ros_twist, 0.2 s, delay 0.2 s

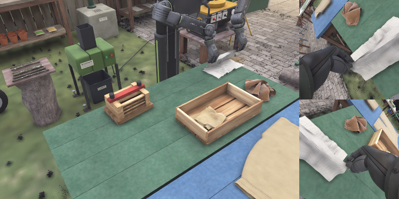R 517 -148 99, -28 0 -96, 96 3 -28, 0, tips 14 43 101, 19 47 106, 3 42 104, -11 39 102, -23 40 92. L 521 97 98, -29 1 -96, -96 3 29, 0, tips 13 -41 101, 19 -49 105, 4 -44 105, -11 -41 102, -23 -42 92. Base. Camera 1434 -1239 858, -67 44 -60, 59 81 -6

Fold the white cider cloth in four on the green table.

right_twist: {linear: {x: 0.050, y: 0.000, z: -0.058}, angular: {x: 0.00, y: 0.18, z: -0.01}}
right_gripper: {position: 0.000}
right_thumb: {thumb_x: 0.000, thumb_y: 0.000, thumb_z: 0.000}
right_index: {index_x: 0.000, index_y: 0.000, index_z: 0.000}
right_middle: {middle_x: 0.000, middle_y: 0.000, middle_z: 0.000}
right_ring: {ring_x: 0.000, ring_y: 0.000, ring_z: 0.000}
right_little: {little_x: 0.000, little_y: 0.000, little_z: 0.000}
left_twist: {linear: {x: 0.041, y: 0.000, z: -0.063}, angular: {x: 0.00, y: 0.17, z: 0.03}}
left_gripper: {position: 0.000}
left_thumb: {thumb_x: 0.000, thumb_y: 0.000, thumb_z: 0.000}
left_index: {index_x: 0.000, index_y: 0.000, index_z: 0.000}
left_middle: {middle_x: 0.000, middle_y: 0.000, middle_z: 0.000}
left_ring: {ring_x: 0.000, ring_y: 0.000, ring_z: 0.000}
left_little: {little_x: 0.000, little_y: 0.000, little_z: 0.000}
cmd_vel: {linear: {x: 0.000, y: 0.000}, angular: {z: 0.00}}
